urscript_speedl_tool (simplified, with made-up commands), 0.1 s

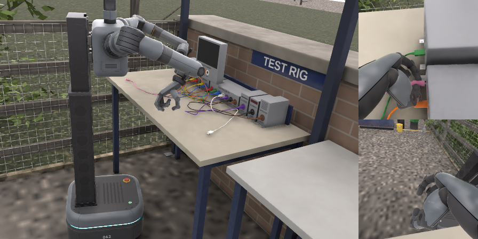R -9 577 1363, 15 88 -45, -99 15 -4, 18, tips 17 23 108, 26 71 109, 6 44 75, -13 40 67. L 96 691 2274, 55 83 3, 69 -43 -58, 0, tips 13 -36 107, 25 -55 109, 6 -45 64, -14 -43 56. Base. Camera 1568, 3 41 91, 100 -7 0

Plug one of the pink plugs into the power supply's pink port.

right: speedl(in_tool([0.000, 0.000, 0.000, 0.00, 0.00, 0.00]), a=5)
right: rq_move(206)
right: set_thumb([0.000, 0.000, 0.000])
right: set_index([0.000, 0.000, 0.000])
right: set_middle([0.000, 0.000, 0.000])
right: set_ring([0.000, 0.000, 0.000])
left: speedl(in_tool([0.010, 0.006, 0.002, -0.06, 0.05, 0.00]), a=5)
left: rq_move(255)
left: set_thumb([0.000, 0.000, 0.000])
left: set_index([0.000, 0.000, 0.000])
left: set_middle([0.000, 0.000, 0.000])
left: set_ring([0.000, 0.000, 0.000])
set_base([-0.001, 0.000, 0.01])
